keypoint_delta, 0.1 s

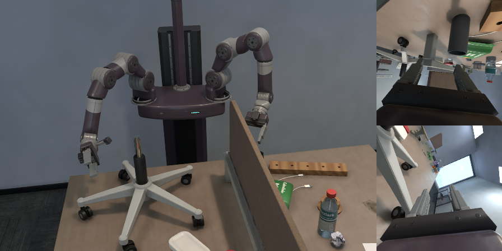R -427 945 1378, 23 1 -97, -20 -98 -5, 50. L 228 996 1634, -39 54 -75, 88 -1 -47, 76. Base. Camera 1146, -2 49 87, 100 5 0

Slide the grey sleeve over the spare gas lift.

R500500500500500500500500500 L535521515514501501509501491 B500500500
